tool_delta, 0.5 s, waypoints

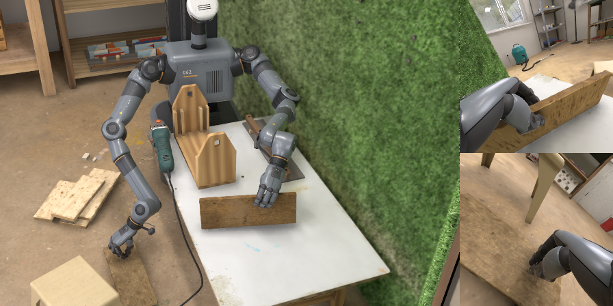R -392 1667 1588, 0 100 1, -91 0 -42, 0, tips 17 39 124, 24 52 125, 6 51 125, -14 67 121. L 116 1298 1494, -36 92 -13, 5 16 99, 10, tips 17 -31 124, 25 -58 124, 6 -57 124, -13 -56 121. Base. Camera 1711, 1 59 81, 100 -1 0

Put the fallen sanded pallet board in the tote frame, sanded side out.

R524503500499501499501t503525489i499485493m500492496r501485500 L501500499500500500490t504465485i499517493m500515491r499504498
